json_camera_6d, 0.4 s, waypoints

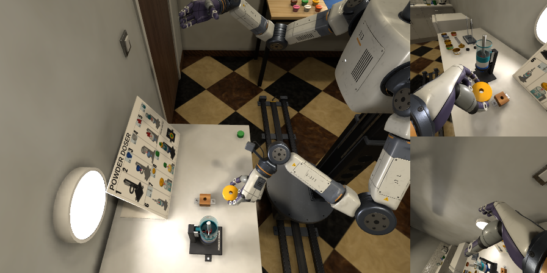R -21 -404 773, -6 75 -66, -100 -3 4, 96, tips 15 -12 123, 21 106 124, 4 106 125, -13 107 122, -28 104 102. L 96 203 822, -57 38 73, 18 -80 57, 36, tips 15 -10 124, 15 -79 125, 7 -44 66, -10 -41 59, -21 -40 53. Camera 1734, -2 -58 -81
{"right": {"position": [-0.021, -0.404, 0.773], "rotation": [-0.011, -0.659, -0.752, -0.998, -0.034, 0.045], "gripper": 0.096, "thumb": [0.015, -0.012, 0.123], "index": [0.021, 0.106, 0.124], "middle": [0.004, 0.106, 0.125], "ring": [-0.013, 0.107, 0.122], "little": [-0.028, 0.104, 0.102]}, "left": {"position": [0.096, 0.203, 0.822], "rotation": [-0.800, -0.458, -0.388, 0.184, -0.802, 0.568], "gripper": 0.036, "thumb": [0.015, -0.010, 0.124], "index": [0.015, -0.079, 0.125], "middle": [0.007, -0.044, 0.066], "ring": [-0.010, -0.041, 0.059], "little": [-0.021, -0.040, 0.053]}}

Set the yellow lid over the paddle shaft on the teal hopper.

{"right": {"position": [-0.021, -0.404, 0.773], "rotation": [-0.012, -0.659, -0.752, -0.998, -0.034, 0.045], "gripper": 0.096, "thumb": [0.015, -0.012, 0.123], "index": [0.021, 0.106, 0.124], "middle": [0.004, 0.106, 0.125], "ring": [-0.013, 0.107, 0.122], "little": [-0.028, 0.104, 0.102]}, "left": {"position": [0.063, 0.200, 0.731], "rotation": [-0.803, -0.445, -0.395, 0.165, -0.805, 0.570], "gripper": 0.021, "thumb": [0.016, -0.018, 0.124], "index": [0.015, -0.071, 0.124], "middle": [0.007, -0.045, 0.065], "ring": [-0.010, -0.042, 0.058], "little": [-0.021, -0.041, 0.052]}}
